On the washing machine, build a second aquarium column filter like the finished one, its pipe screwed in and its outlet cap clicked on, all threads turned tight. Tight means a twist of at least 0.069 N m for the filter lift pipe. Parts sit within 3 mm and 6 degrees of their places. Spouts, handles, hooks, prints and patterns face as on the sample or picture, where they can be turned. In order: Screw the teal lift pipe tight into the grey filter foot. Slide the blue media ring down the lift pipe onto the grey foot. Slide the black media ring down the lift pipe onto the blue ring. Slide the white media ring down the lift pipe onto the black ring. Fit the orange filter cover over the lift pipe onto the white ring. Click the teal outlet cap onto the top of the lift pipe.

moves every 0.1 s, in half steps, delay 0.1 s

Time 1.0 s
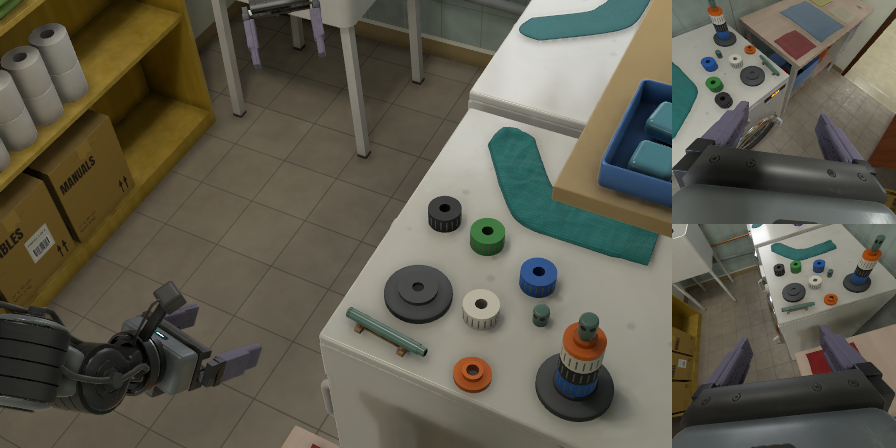C549 R448717395548562562579500439094e350633363 L465714523512563423401503487094e451605616

hold
B502503500
B509510500
B517520500
B525530500
B532538500
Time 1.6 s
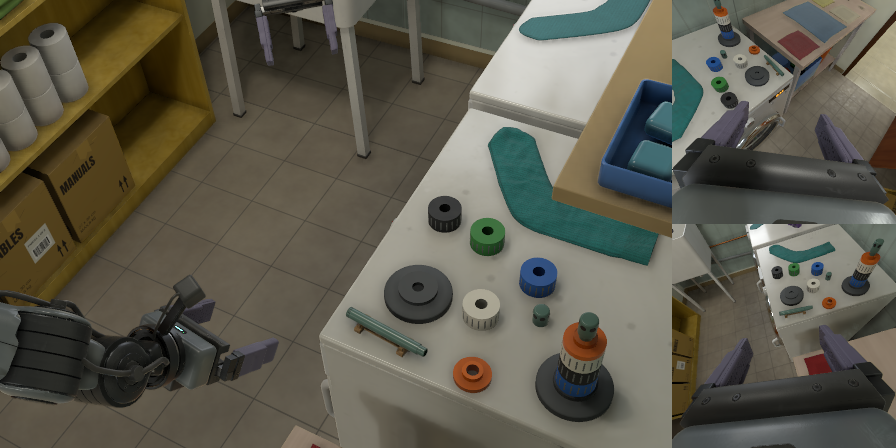C549 R455717397548562562579500439094e356633365 L472714525512563423401503487094e457605618

B537543500
B539546500
B540547500
B539545500
B536542500
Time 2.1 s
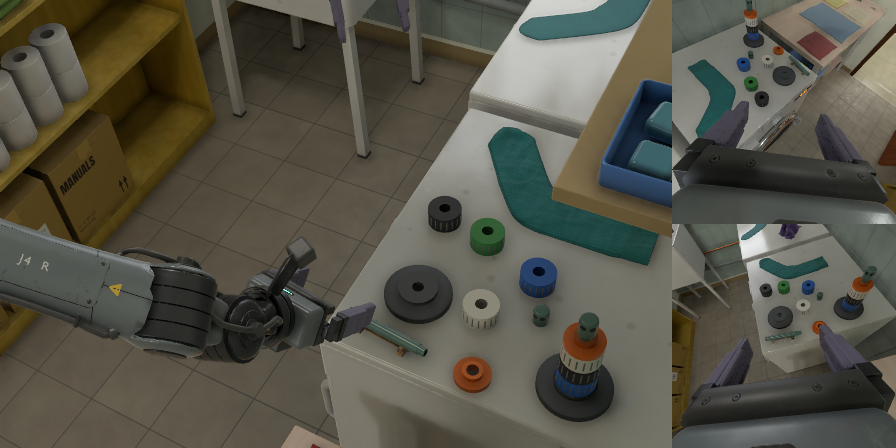C549 R486717409548562562579500439094e385633375 L502714536512563423401503487094e486605629

B531536500
B524529500
B516520500
B508510500
hold
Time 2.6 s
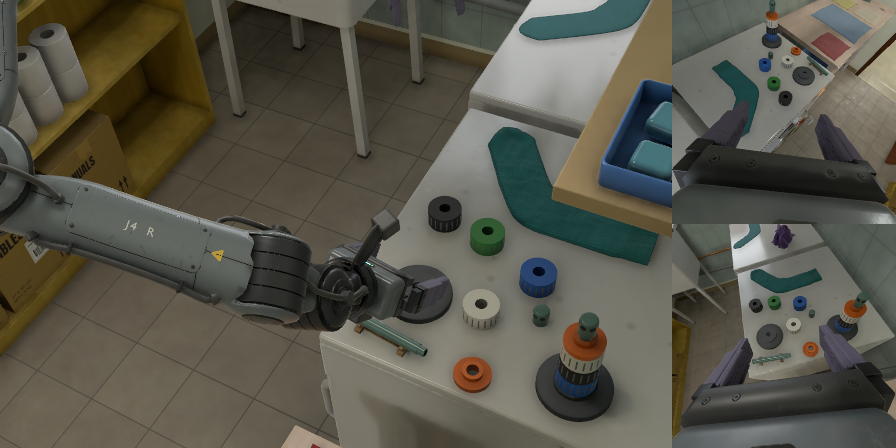C549 R506717416548562562579500439094e408633383 L523714544512563423401503487094e508605637

hold
hold
hold
hold
hold
R500504500 L500504500
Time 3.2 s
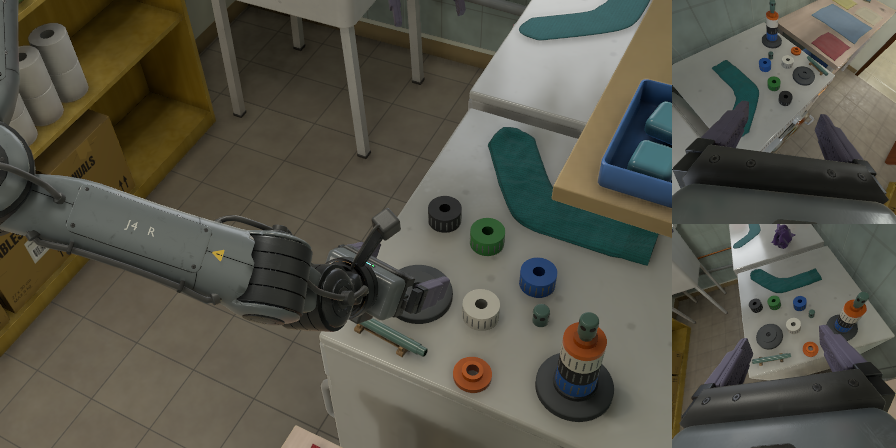C549 R506717416548562562579500439094e408633384 L522714544512563423401503487094e509605637

R500512500e500512500 L500512500e500512500
R500522500e500524500 L500522500e500522500
R500532500e500534500 L500532500e500532500
R500542500e502540500 L500542500e500542500
R500552500e502546502 L500550500e498552500
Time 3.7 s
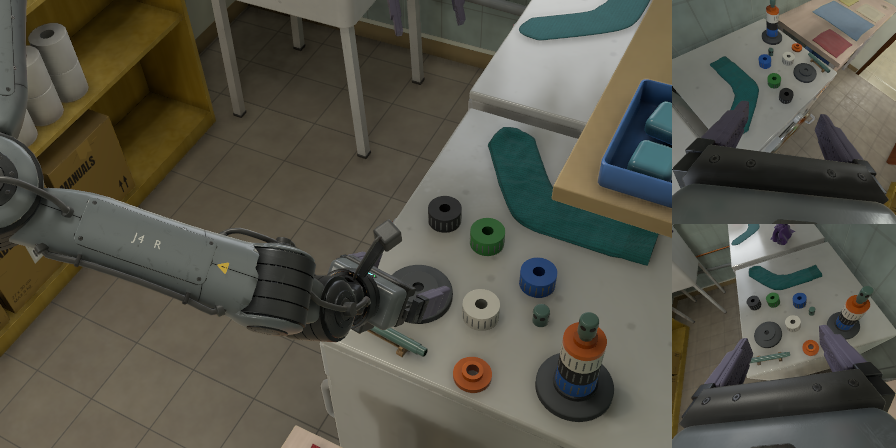C549 R506723416548562562579500439094e409637384 L522720544512563423401503487094e509610637

R500548500e502546502 L500548500e498550500
R500542500e500542500 L500542500e500542500
R500544500e500542500 L502542500e500542500
R500544500e500542500 L500544500e500544500
R500542500e500542500 L500542500e500542500
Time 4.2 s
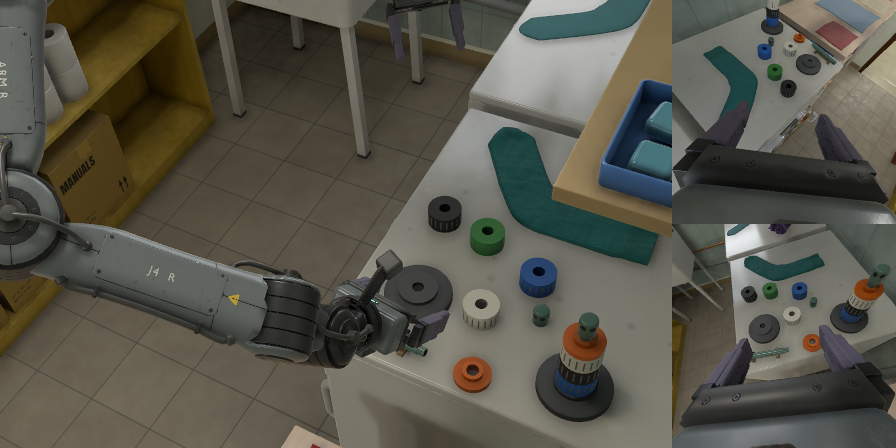C549 R506736416548562562579500439094e409650384 L522733544512563423401503487094e509623637

R500540500e500542500 L500542500e500542500
R500538500e498540500 L500538500e502538500
R500538500e500540500 L500538500e502538500
R500540500e500540500 L500540500e500540500
R500540500e500540500 L500540500e500540500
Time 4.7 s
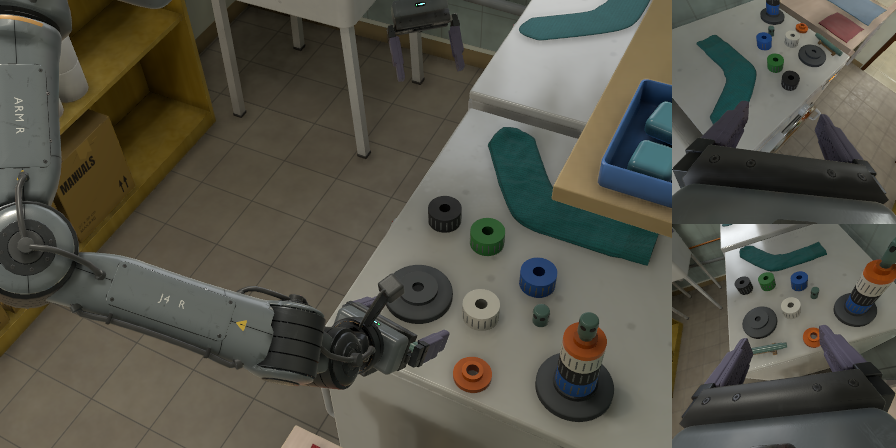C549 R506747416548562562579500439094e409661384 L522744544512563423401503487094e509635637

R500542500e500540500 L500540500e500540500
R500540500e500540500 L500540500e500540500
R500538500e500538500 L498538500e500538500
R500536500e500538500 L500538500e500538500
R500536500e500538500 L500536500e500536500
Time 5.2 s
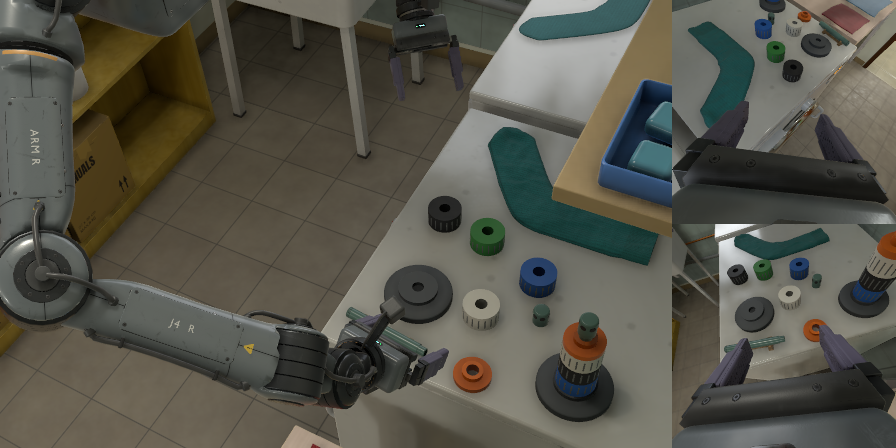C549 R506759416548562562579500439094e409672384 L522755544512563423401503487094e509646637

R500532500e498534498 L500530500e502532500
R500522500e496528496 L500520500e504520500
L500510500
hold
hold
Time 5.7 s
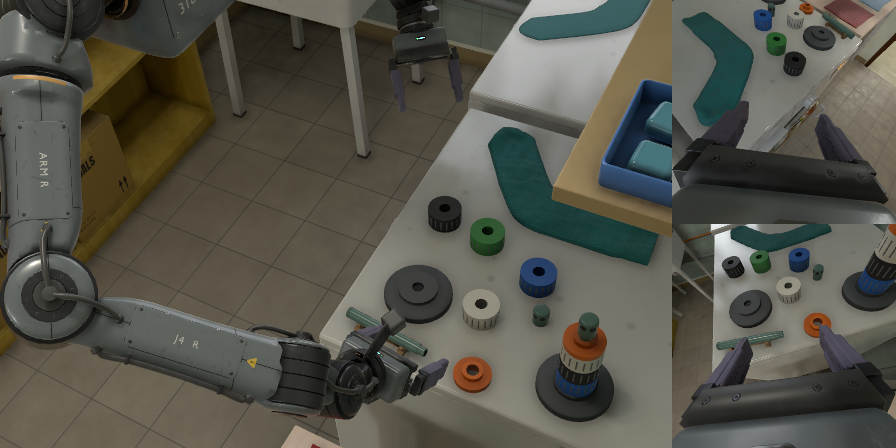C549 R506764416548562562579500439094e408680384 L522761544512563423401503487094e509653637

hold
hold
R498504504502504510460 L499502486500500500492
R496506510505508522460 L497504468
R495506516506516542460 L492506440498498500500
R491508522508524560500 L489508416496498500500
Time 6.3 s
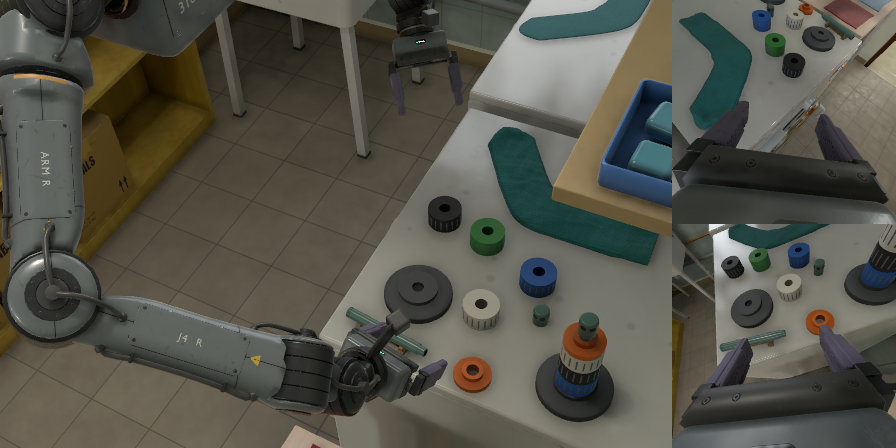C549 R505765417545565562577507437094e410680384 L522762540512563423401503487093e509655637

R489510526507532570460 L486510400496498500500
R487512529503536574500 L486510394496498500500
R487510531497538576500 L484510395496496500500
R487510531491542574500 L484510395496496500500
R489508530487544573500e585488521 L486512394496498500500
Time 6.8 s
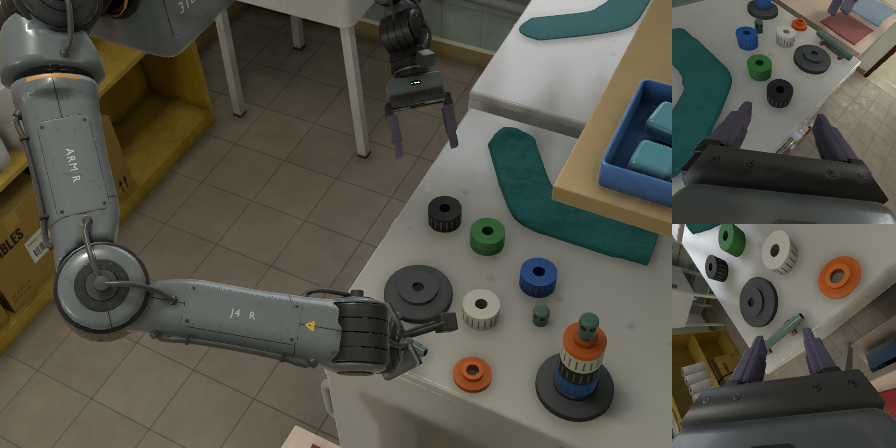C549 R502767424514582556535548420045e425681387 L518764514514559421401502484086e503678630

R487508531483546571500e597468520 L486512394496498500500
R489506526475546567500e601460528 L486510394496498500500
R487506527471546565500e606462542 L484508395496498500500
R487506525468544559500e600468552 L484510397496496500500
R489504522466540551500e588472557 L484510397496496500500
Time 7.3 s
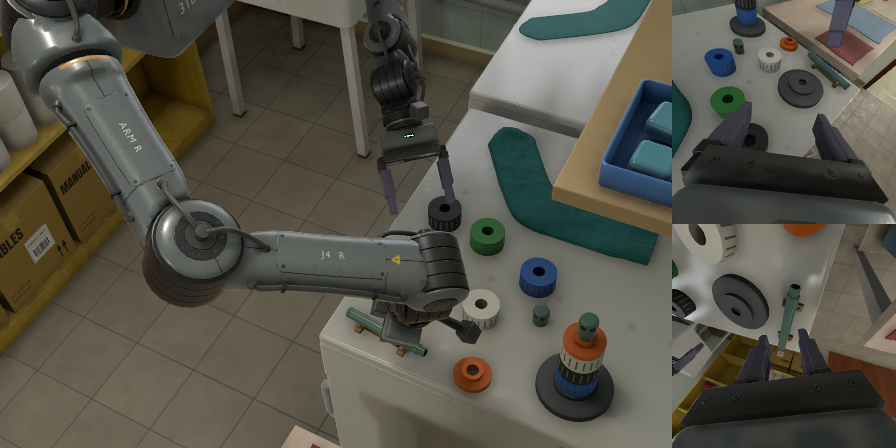C549 R499770432478589540467532411040e450674394 L514767484515556419402501482086e499702612

R493502516473530537500e566478549 L484510401496498500500
R494502510483518521500e541486532 L486510410496498500500
R496502504492508510500 L491506434
L492504460498500500500
R500500502500500500500 L497502484
